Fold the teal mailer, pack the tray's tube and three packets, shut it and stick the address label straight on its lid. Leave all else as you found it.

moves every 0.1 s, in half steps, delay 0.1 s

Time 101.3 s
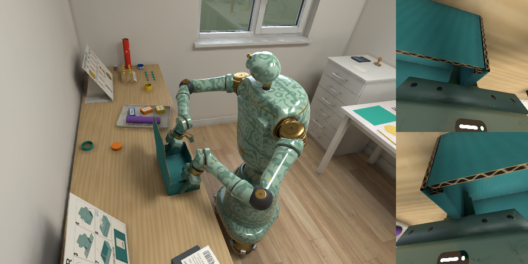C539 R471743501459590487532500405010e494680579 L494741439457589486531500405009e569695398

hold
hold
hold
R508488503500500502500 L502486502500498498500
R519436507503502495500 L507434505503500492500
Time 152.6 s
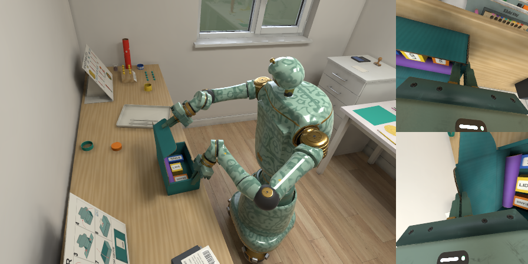C539 R469683483422558477555582517002e523683559 L506731444455588486529500404009e573687393

hold
hold
R508492501500498500505 L504490501
R535472515 L518450499
R560452536 L531406493
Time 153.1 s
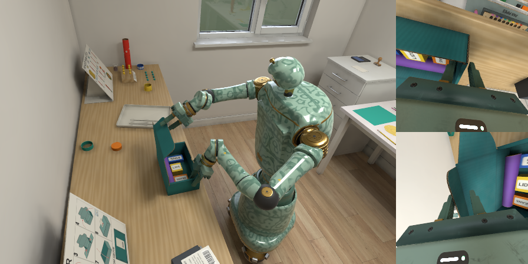C539 R470682483422558476555582517035e523683559 L506729444455588486529500404030e572687393

R541460571 L522384471
R500482599 L500384443
R468502612497502492500 L482390430502504500500
R461508605493502481504 L475394429502512500504
R462514574487502466500 L467416440502534502500
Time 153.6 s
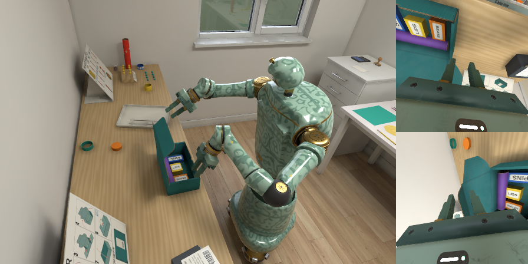C539 R473677504424560475558580515035e524683575 L507701432455588488527500404031e576671386

R464520546481502452505 L457440454505554503504
R465524521478502447500 L451466467507564505500
R467522509478504445503 L452480479507566505504
R470522504478504445500 L456488486507566507500
R472522502478502447503 L456492490507568507504e475524524
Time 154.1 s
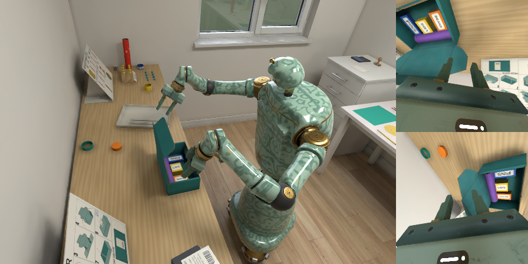C539 R464682513455582464587549501045e525679581 L496689423453587516477505403042e579672383

R472524500478502447500 L456496490507568507500e463516536
R470522500478504447500 L456498492505564505504
R474520500481504454500 L462496491505556505500
R478518501484502462500 L469496492503548506500
R482514501487502468500 L475496494503542504500
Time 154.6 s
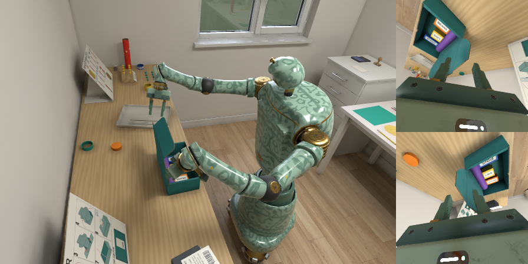C539 R457688513493585448600505494048e521671569 L485688420467583545429509430050e570673392

R490508501491502479503 L486496498501526504500
R498504502497502490500 L496498501500510502500
hold
hold
R500500500 L500498498
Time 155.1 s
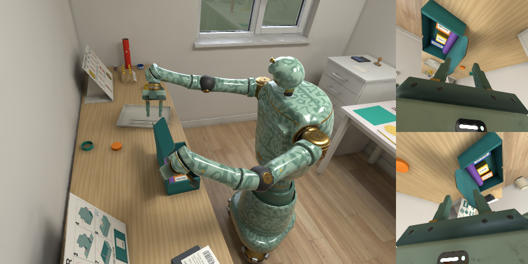C539 R455689513504582443599491494051e521663560 L482688420473582550418508443050e564669399

hold
hold
hold
R502524484499498504496 L497524519498500502497
R501548467499496506489 L489548534499500506490
R500556462499496504500 L485556539499500504500
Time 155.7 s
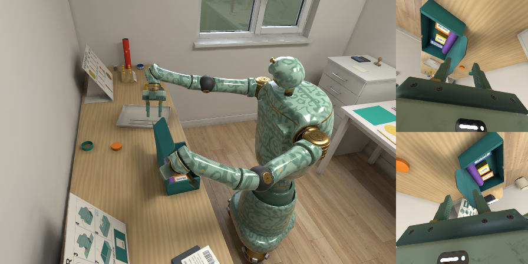C539 R455691512503582443600492494047e521664560 L482689421472582550419508442047e564670399

R501544465498498502476 L488546530500500502476
R512526482 L501526524
R520508497500500500485 L514506516500500500484
R517498504 L515498508
hold
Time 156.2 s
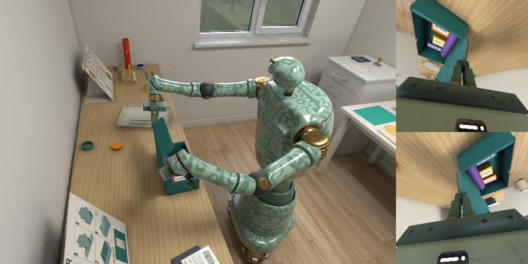C539 R457701505502582442600494496003e521673560 L480699428471582550418506443002e565678400

hold
R502498502500504502500 L504498499500496500500
R510498503501520506500 L511500504498480502500
R521500503499536508500 L520500509497464507500
R529500502497546510500 L524500515495454509500
